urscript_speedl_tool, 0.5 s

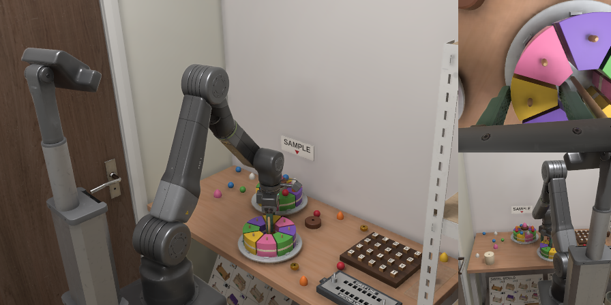R 77 948 1505, -1 100 0, -18 0 -98, 63. Base. Camera 999, -3 41 91, 100 7 0

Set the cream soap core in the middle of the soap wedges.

speedl(in_tool([-0.107, -0.040, -0.091, -0.01, 0.00, -0.30]), a=5)
rq_move(87)
set_base([0.000, 0.000, 0.000])
